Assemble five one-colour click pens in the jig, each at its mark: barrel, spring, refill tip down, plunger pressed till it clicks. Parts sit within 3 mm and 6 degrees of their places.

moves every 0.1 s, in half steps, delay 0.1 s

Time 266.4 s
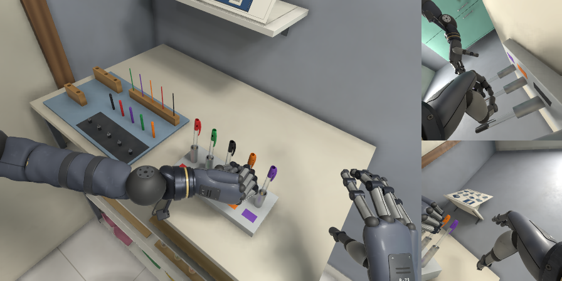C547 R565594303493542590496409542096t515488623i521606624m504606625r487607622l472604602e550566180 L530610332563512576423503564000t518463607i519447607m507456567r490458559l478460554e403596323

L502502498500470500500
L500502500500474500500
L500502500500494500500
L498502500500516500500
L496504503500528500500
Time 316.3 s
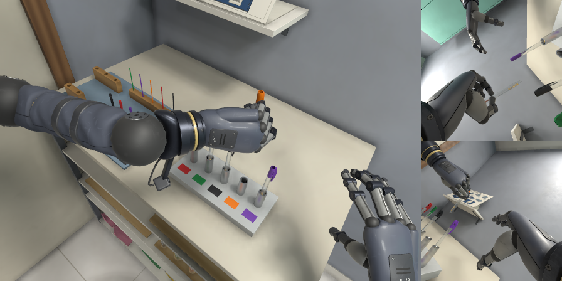C547 R565594303493542590497409542096t515488623i521606624m504606625r487607622l472604602e550567180 L528574336550515585413503550000t517464607i519447608m506455565r490458558l479459552e413580342

L510546484507522505500
L506570487499522508500
L503578492497522508500
L501572496497520507500
L500554498497514507500
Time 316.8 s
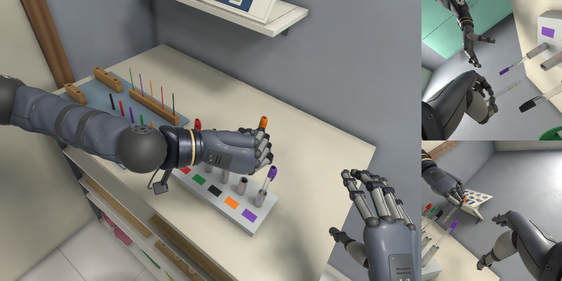C547 R565594303493542590496409542096t515488623i521606624m504606625r487607622l472604602e550567180 L531587332564514576424497565000t517464607i519447608m506455565r490458558l479459552e409580343

L498534500499508504500
L498516500498504502500
hold
L500500500500502500500
hold
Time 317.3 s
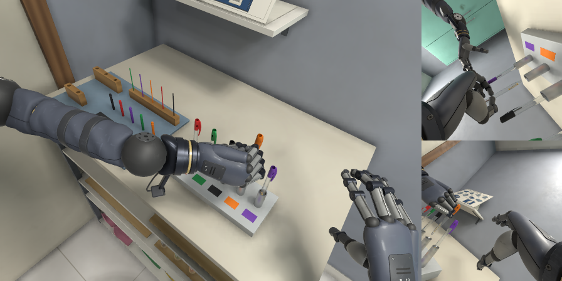C547 R565594303493542590496409542096t515488623i521606624m504606625r487607622l472604602e550567180 L531596332569518570429496570000t517464607i519447608m506455565r490458558l479459552e406581343

hold
L498512498499500496500
L496526499499500494500
L496544499e487532468
L498552500e491530467
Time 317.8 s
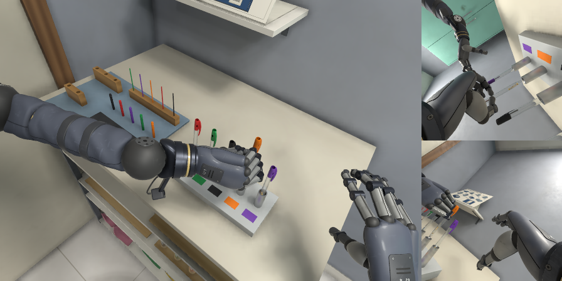C547 R565594303493542590497409542096t515488623i521606624m504606625r487607622l472604602e550567180 L530600332570516570429498571000t517464607i519447608m506455565r490458558l479459552e404585338

L500546502e497522476
L502532500500500502500t500497499i501504497
L502514500t500499500i500502499
L500504500t500501500i500499500
Lt500502499i499497500
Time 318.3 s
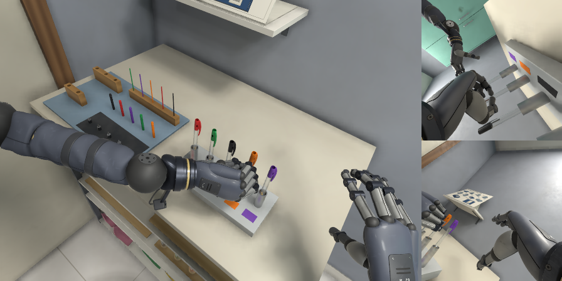C547 R565594303493542590497409542096t515488623i521606624m504606625r487607622l472604602e550567180 L531608332570516570429497571000t517464607i519447608m506455565r490458558l479459552e404588335

Lt500504500i499496500
Lt500506501i499491500m500500502r500500502l500501502
L500500500t500503500i499493500r500501505
Lm500502505r500501504l500502505
Lm500501507r499500503
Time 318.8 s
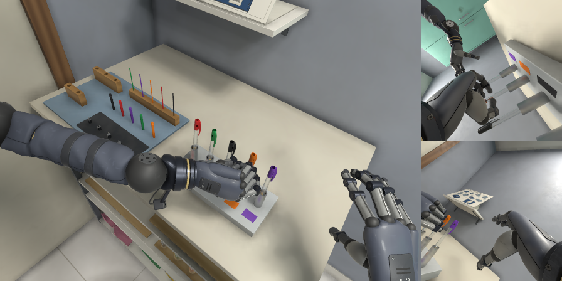C547 R565594303493542590497409542096t515488623i521606624m504606625r487607622l472604602e550567180 L531608332570516570429497571007t517469607i518438608m506455566r490458560l479460554e404588335

Lr500500502l500500503
Lm500500502r500500502l500500502
Lm500500502r500500502
Ll501500501
L498500498r500501501l501500501
L491500491r500501501
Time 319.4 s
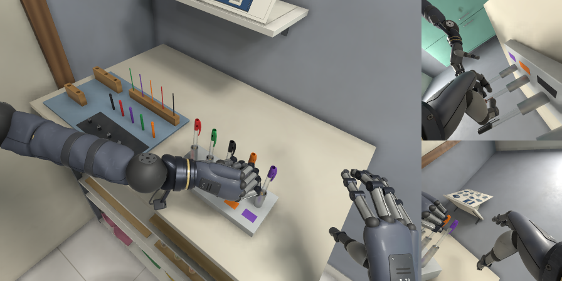C547 R565594303493542590497409542096t515488623i521606624m504606625r487607622l472604602e550567180 L531609332570517570429497571007t517469606i518437608m507457574r490459565l478461559e404588335

L481498483
L469494470
L464482463
L474452474
L491422491
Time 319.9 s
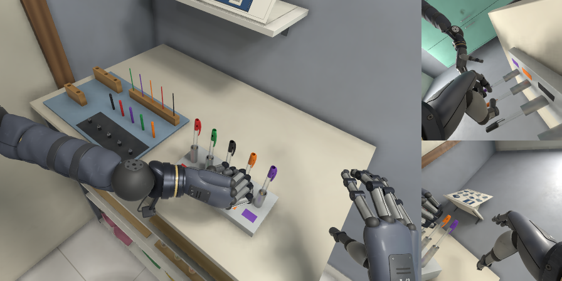C547 R565594303493542590496409542096t515488623i521606624m504606625r487607622l472604602e550567180 L524606325570517570430497571007t517469606i518437608m507457574r490460566l479461559e399588336

L500416500
L502428502
L500446500
L498464498
L498482498
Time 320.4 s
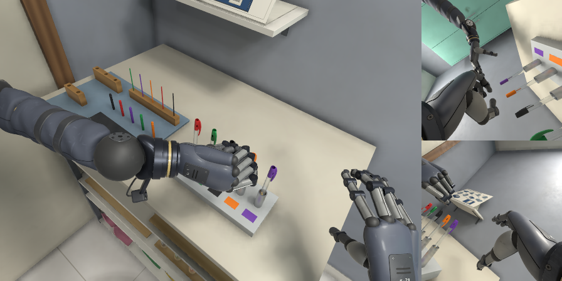C547 R565594303493542590497409542096t515488623i521606624m504606625r487607622l472604602e550567180 L524588325570517570430497571007t517469606i518437608m507457574r490460566l479461559e402581343

L500494500
hold
hold
L497502505500496500500t500501500i500499500
L492506511502492498500
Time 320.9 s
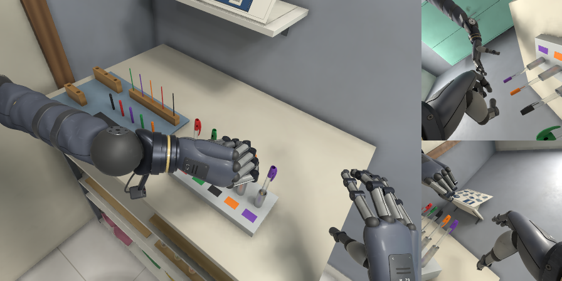C547 R565594303493542590497409542096t515488623i521606624m504606625r487607622l472604602e550567180 L523586325570517570429497571007t517469606i518437608m507457574r490460566l479461559e402580344

L485510520503488495500
L480514527503484493500e479520481
L478516530503480493500
L480516527503482493500
L483512523501486496500
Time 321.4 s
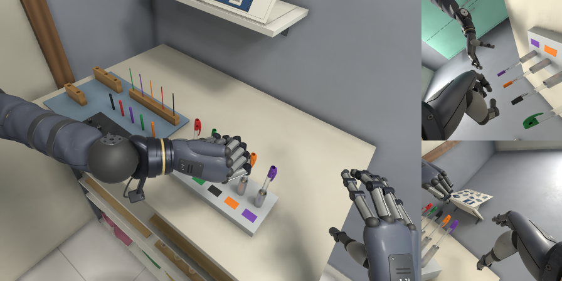C547 R565594303493542590496409542096t515488623i521606624m504606625r487607622l472604602e550567180 L519589331561512578421499562008t517470606i518436608m507457574r490460566l479461559e398584340

L488508516502490498500
hold
L498500502500498498500
hold
hold
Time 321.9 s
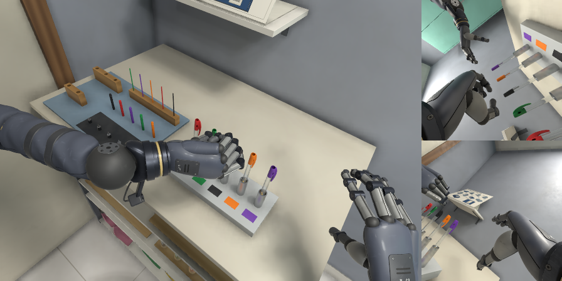C547 R565594303493542590496409542096t515488623i521606624m504606625r487607622l472604602e550567180 L516590335555510583417500555008t517470606i518436608m507457574r490460566l479461559e396587337

L500512498
L500526498
L500546500
L500562500
L500570498
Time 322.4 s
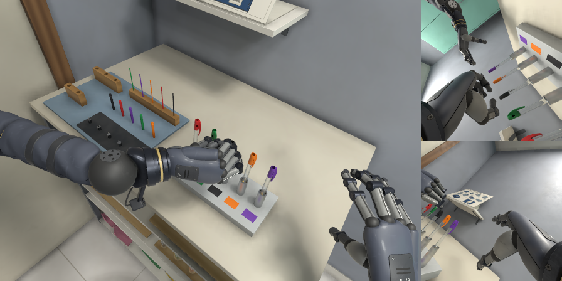C547 R565594303493542590497409542096t515488623i521606624m504606625r487607622l472604602e550567180 L516596335555510583417501555008t517470606i518436608m507457574r490460566l479461559e395589334

L500568498e494518475
L500552500e497510482
L500536500500502502500e498508486
L500518500
L498504500500500500500
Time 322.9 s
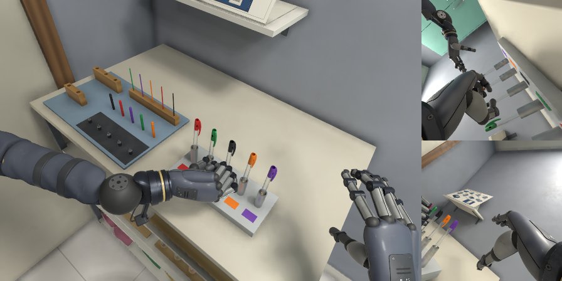C547 R565594303493542590496409542096t515488623i521606624m504606625r487607622l472604602e550567180 L517612334556510582417500556008t517470606i518436608m507457574r490460566l479461559e393594327

hold
hold
L508500513
L518500526
L521500531
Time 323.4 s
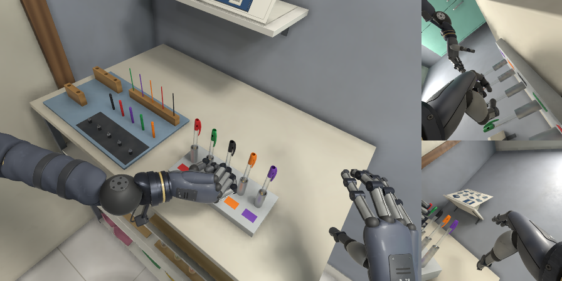C547 R565594303493542590496409542096t515488623i521606624m504606625r487607622l472604602e550567180 L517612336555510583417500556008t517470606i518436608m507457574r490460566l479461559e394594328

L519500530
L511500519
hold
hold
Lt500496500i500505500
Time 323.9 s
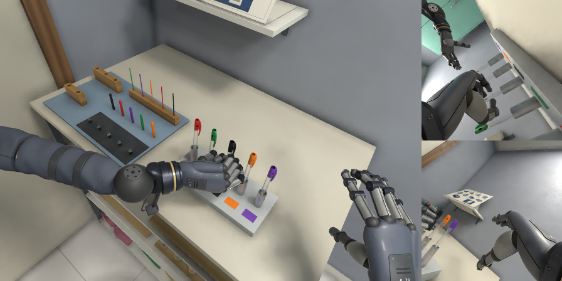C547 R565594303493542590497409542096t515488623i521606624m504606625r487607622l472604602e550567180 L521612341555510583417500556008t517470606i518436608m507457574r490460566l479461559e396593329

Lt500495500
Li501506500
Li501506500
Lt500499500i501506500
Lt500503500i500501499
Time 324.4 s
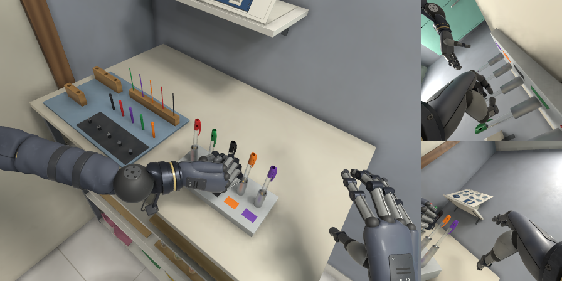C547 R565594303493542590496409542096t515488623i521606624m504606625r487607622l472604602e550567180 L521612341555510583417500556000t517465607i519444609m507457574r490460566l479461559e396593329

Lt500499499i500503498m500500499
Lt501496498i501504498m500500497r500500497l500500497
Li501504498
Li501504498m500500497r500500497
Lm500500497r500500497l501499498
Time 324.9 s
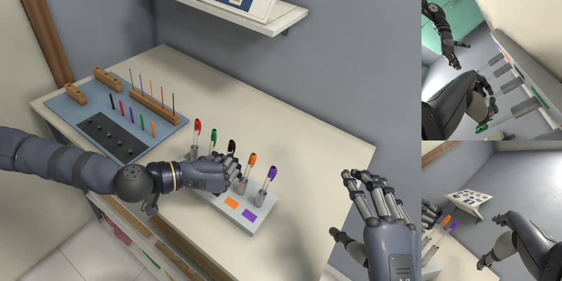C547 R565594303493542590496409542096t515488623i521606624m504606625r487607622l472604602e550567180 L521612341555510583417500556000t518465606i519446608m507457572r490460563l479461557e396593329

Li500504498m500500497l501499498
Lm500500497r500500497l500499498
L500498500
L500486500t500497499i501504498m500500497r500499498l500499498
L500470500
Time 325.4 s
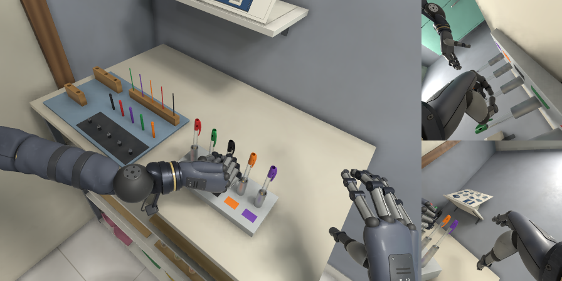C547 R565594303493542590497409542096t515488623i521606624m504606625r487607622l472604602e550567180 L521611341555510583417500556000t518464606i519447607m507457567r490460559l479460554e396593330

L500458500
L500452500m500499499r500499499l500500499
L500454500
L500464500
L498480500
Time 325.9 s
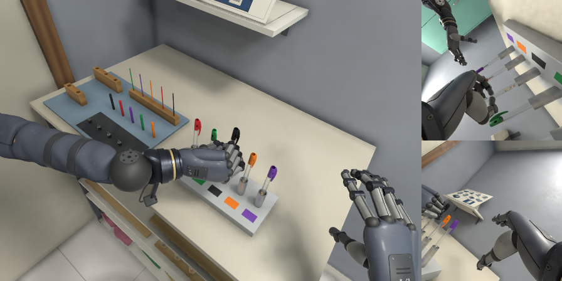C547 R565594303493542590496409542096t515488623i521606624m504606625r487607622l472604602e550567180 L521601341556510583417500556000t517464606i519447608m507456565r490458558l478459552e397589334

hold
hold
hold
L502484500e506488513
L502466502
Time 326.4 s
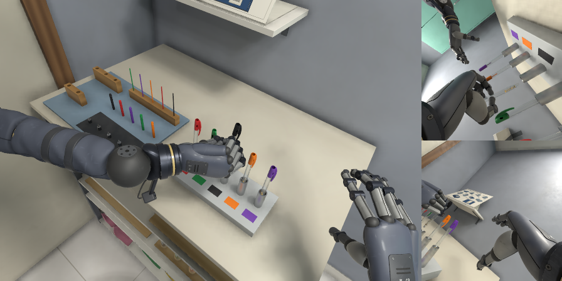C547 R565594303493542590496409542096t515488623i521606624m504606625r487607622l472604602e550567180 L521599341555510583417500556000t517464606i519447608m507456565r490458558l478459552e397588335

L500440502
L498422502
L490410512498498500500
L483414521496494501500
L483440523490484499500
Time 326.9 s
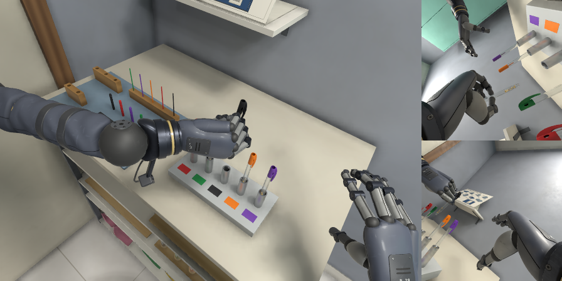C547 R565594303493542590497409542096t515488623i521606624m504606625r487607622l472604602e550566180 L520582342555511583417500555000t517464606i519447608m507456565r490458558l478459552e399581343

L485470520484474498500
L485486522477470497500e523510491
L482490527478468499500
L476494532478468499500
L473496534478468499500
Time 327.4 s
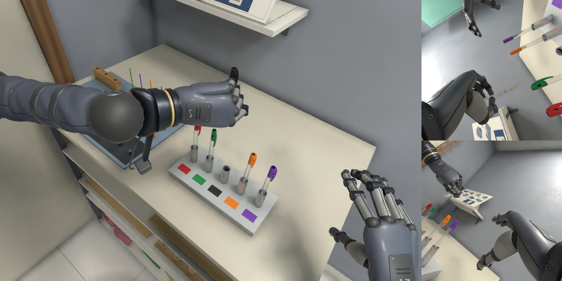C547 R565594303493542590497409542096t515488623i521606624m504606625r487607622l472604602e550567180 L515574349536524590407508535000t517464606i519447608m507456565r490458558l478459552e403579344

L473496536478468499500
L475496536480468499500
L475494536480468499500
L473494538478470499500
L473494538477470497500
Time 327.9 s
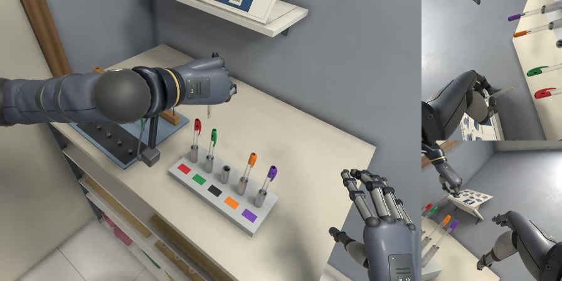C547 R565594303493542590496409542096t515488623i521606624m504606625r487607622l472604602e550566180 L507573359510542590401513505000t517464606i519447608m507456565r490458558l478459552e408582342

L473496538478468499500
L473496538480468499500
L473494538480468499500e521490505
L474496540478470499500
L474496540478470499500
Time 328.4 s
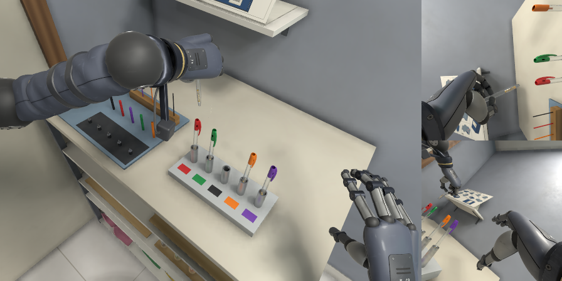C547 R565594303493542590497409542096t515488623i521606624m504606625r487607622l472604602e550566180 L498573370484562577405512471000t517464606i519447608m507456565r490458558l478459552e414580342

L470498543478468499500
L470500545478468499500
L468502545480470499500
L468502545479470497500
L466504543485470492500
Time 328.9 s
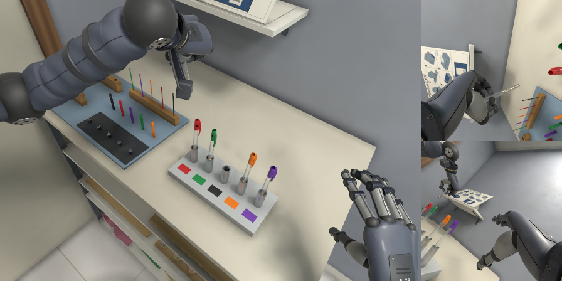C547 R565594303493542590497409542096t515488623i521606624m504606625r487607622l472604602e550566180 L489573381465576555417504444000t517464606i519447608m507456565r490458558l478459552e418578343

L468506543490468487500
L466508541496468484500
L466510541497470482500
L466510543499470482500
L464512544499470480500
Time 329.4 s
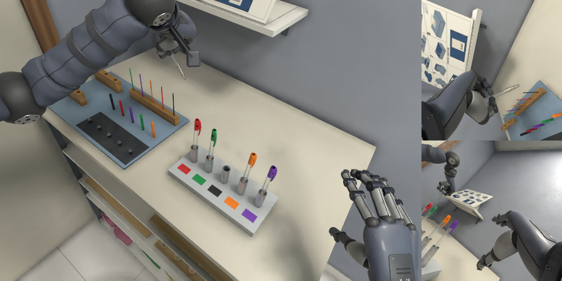C547 R565594303493542590497409542096t515488623i521606624m504606625r487607622l472604602e550566180 L481576390463584540435507424000t517464606i519447608m507456565r490458558l478459552e417579342

L462514546499470480500
L462516546497470482500
L462516546497470482500
L462516546499470480500
L460516546499470480500
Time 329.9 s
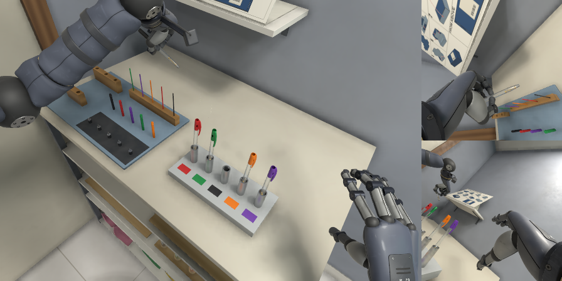C547 R565594303493542590496409542096t515488623i521606624m504606625r487607622l472604602e550566180 L472580402469591528461514409000t517464606i519447608m507456565r490458558l478459552e414581341

L460516544497470482500
L462516546499470482500e490498503
L462516546499470482500
L460516544499470482500
L460516544497470480500
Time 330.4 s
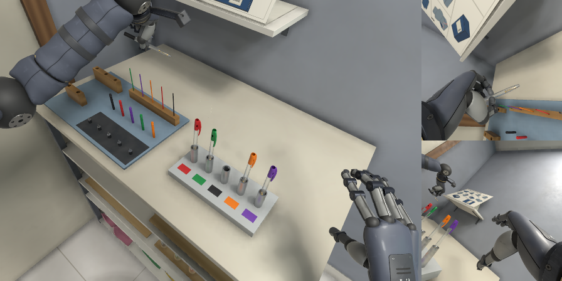C547 R565594303493542590496409542096t515488623i521606624m504606625r487607622l472604602e550566180 L462584414479596519491517402000t517464606i519447608m507456565r490458558l478459552e411581342

L460516544497470480500
L462514544499470482500
L462516544499470482500
L462516544499470482500
L462516544497470482500
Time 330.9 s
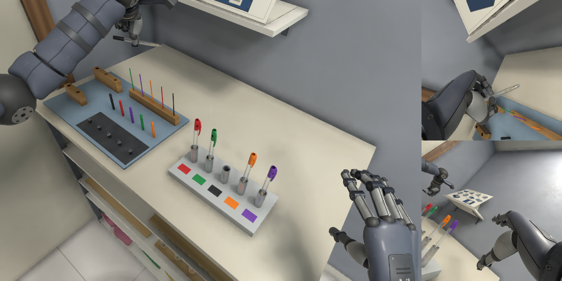C547 R565594303493542590496409542096t515488623i521606624m504606625r487607622l472604602e550566180 L452589426492599512521514403000t517464606i519447608m507456565r490458558l478459552e411580343

L462516542497472482500
L465516539499472482500
L468518533499470482500
L476516526499470482500
L479520521500472484500t502497499
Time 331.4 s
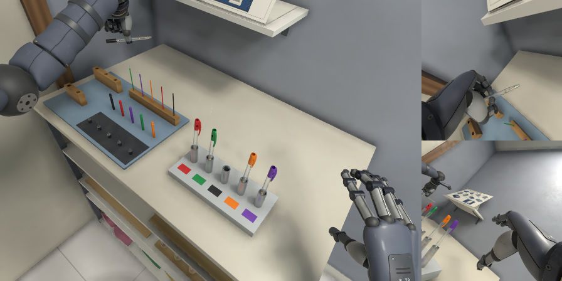C547 R565594303493542590496409542096t515488623i521606624m504606625r487607622l472604602e550566180 L442594438508599510551504414000t517464606i519447608m507456565r490458558l478459552e413576346

L476546526499482490500
L474574530499492494500
L481588523
L491586509
L498568500
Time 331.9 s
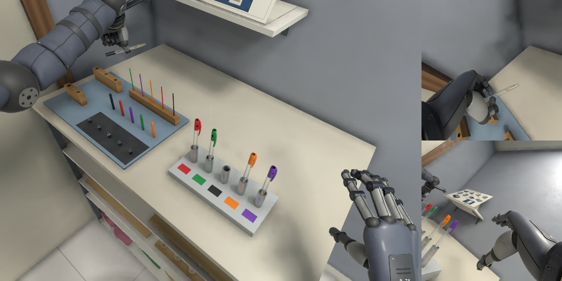C547 R565594303493542590496409542096t515488623i521606624m504606625r487607622l472604602e550566180 L437608444514598510561499421000t519465607i519447608m507456565r490458558l478459552e413576346

L500544498
L502520498
hold
hold
Lt499496498
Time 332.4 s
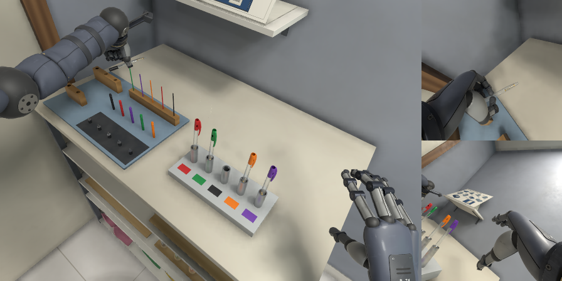C547 R565594303493542590497409542096t515488623i521606624m504606625r487607622l472604602e550566180 L437619444514598510561500420000t519465607i519448607m507456565r490458558l478459552e413577345

L500500500t499496498
L498504498504498497500
L498506498507498493500
L498510498510500486500
L498510498513500482500
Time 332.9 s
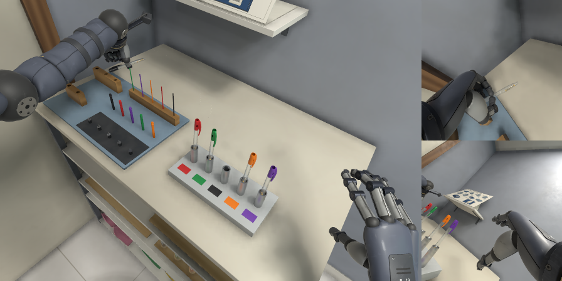C547 R565594303493542590497409542096t515488623i521606624m504606625r487607622l472604602e550566180 L437619444516598513561500421000t518464607i520449606m507456565r490458558l478459552e412579343

L493502495520500473500e461542465
L491490493529500461500
L484480488539500448500
L479474483548500438500
L473474480551500434500
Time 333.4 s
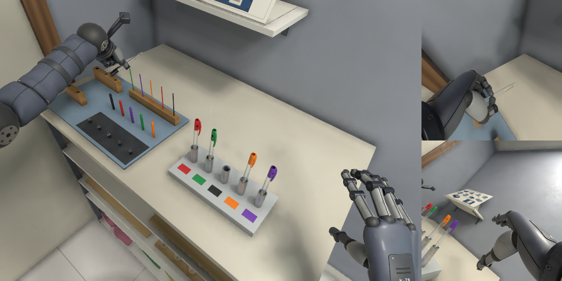C547 R565594303493542590497409542096t515488623i521606624m504606625r487607622l472604602e550567180 L436618443544583533561499421000t518464607i520449606m507456565r490458558l478459552e401591332

L470478478553500432500
L470486478551500432500
L469492478549500436500
L471498480542498445500
L475504481534498455500
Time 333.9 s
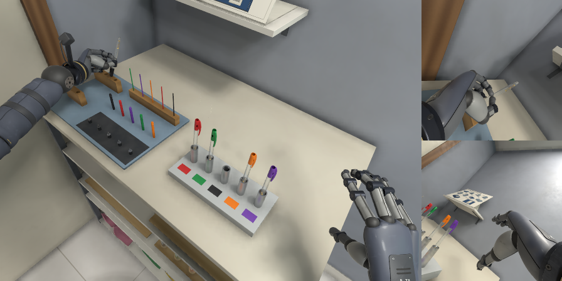C547 R565594303493542590496409542096t515488623i521606624m504606625r487607622l472604602e550567180 L430610438578522559560499420000t518464607i520449606m507456565r490458558l478459552e389601313

L486504490520500473500
L495502497t501495497i500502500
hold
hold
hold
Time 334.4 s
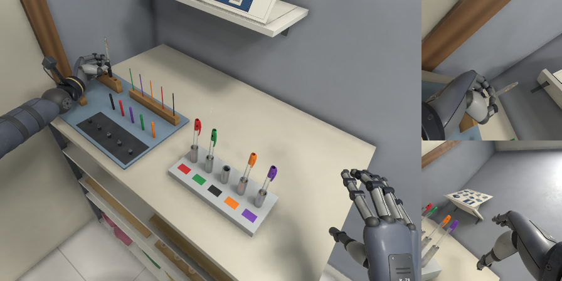C547 R565594303493542590496409542096t515488623i521606624m504606625r487607622l472604602e550567180 L427610436580496560560499420000t518464607i519449606m507456565r490458558l478459552e384601312

L502492500502500500500
L502486500506500499500
L502484502506500499500
L500486502506500499500
L500490500
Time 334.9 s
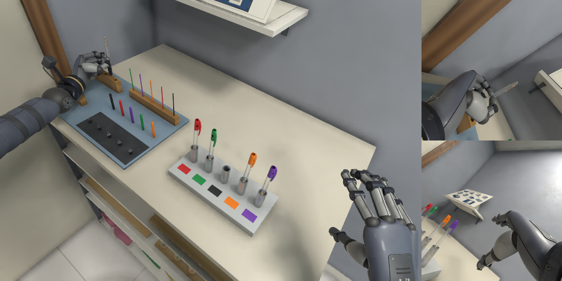C547 R565594303493542590496409542096t515488623i521606624m504606625r487607622l472604602e550567180 L427607436580494560560501420000t518464607i519449607m507456565r490458558l478459552e384601312

L500496500
hold
hold
L498520498
L498536498
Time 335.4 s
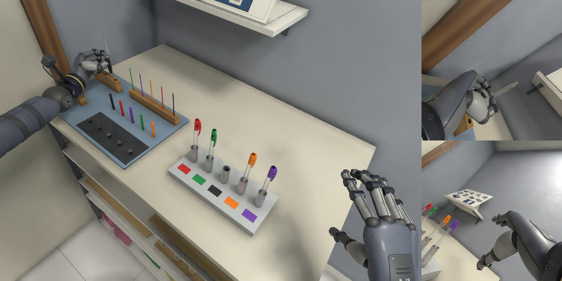C547 R565594303493542590497409542096t515488623i521606624m504606625r487607622l472604602e550567180 L427606436579492560561502420000t518464607i519449607m507456565r490458558l478459552e384600313

L498522498
L500498500
L500496500
hold
hold
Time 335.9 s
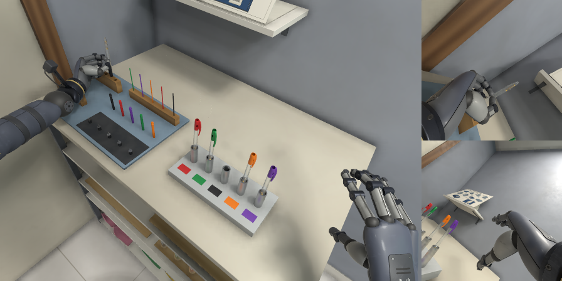C547 R565594303493542590496409542096t515488623i521606624m504606625r487607622l472604602e550567180 L427610436579492560561502420000t518464607i519449607m507456565r490458558l478459552e384600313

L502484502500502500500
L505468503498504502500
L509450507497504505500
L509440507495504505500
L511432508495504505500
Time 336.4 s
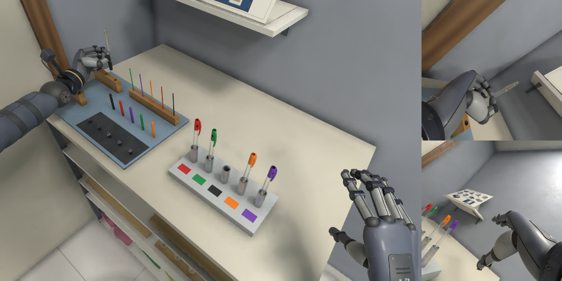C547 R565594303493542590496409542096t515488623i521606624m504606625r487607622l472604602e550567180 L429600437581496558558502419000t518464607i519449607m507456565r490458558l478459552e382600314

L509434509497504507500
L509446507497504505500
L505462505498504502500
L502478502
hold
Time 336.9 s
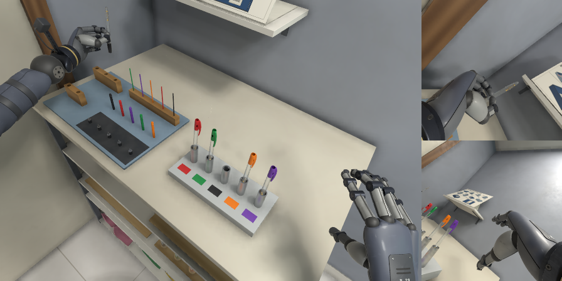C547 R565594303493542590497409542096t515488623i521606624m504606625r487607622l472604602e550567180 L431588439583500556556502417000t518464607i519449607m507456565r490458558l478459552e382599316

L500500500
hold
L498514500
L489590494
L480668485
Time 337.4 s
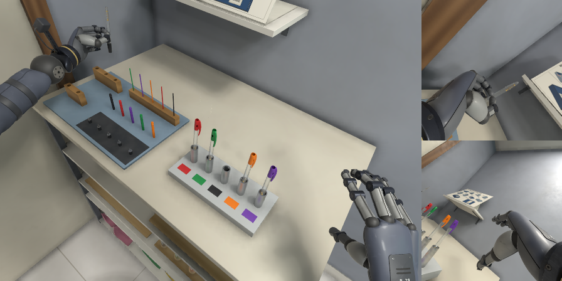C547 R565594303493542590497409542096t515488623i521606624m504606625r487607622l472604602e550567180 L430590439583499555555502417000t518464607i519449607m507456565r490458558l478459552e381598316

L480638485498500500500e492496501
L491540495e502500498
L504496499t499495498
L504494499
hold
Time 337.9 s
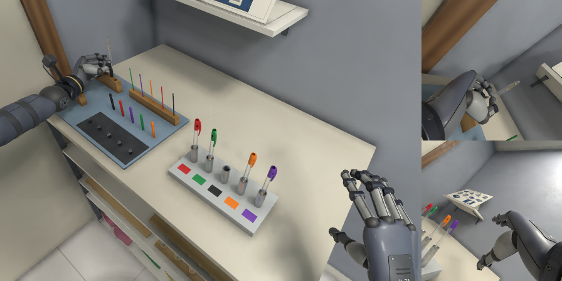C547 R565594303493542590497409542096t515488623i521606624m504606625r487607622l472604602e550567180 L428610436583500555555502417000t518464607i519448607m507456565r490458558l478459552e379598316

hold
hold
hold
L502490502497500505500
L505480503493500509500
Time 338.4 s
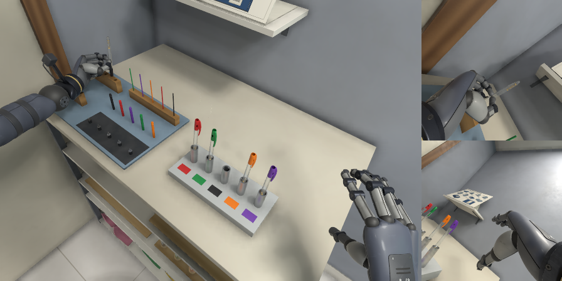C547 R565594303493542590496409542096t515488623i521606624m504606625r487607622l472604602e550566180 L428610437583501555555501417000t518464607i519448608m507456565r490458558l478459552e379598315

L507466505490500516500
L509454507485500522500
L513442508482500529500
L515438506478498531500
L516448502478498531500
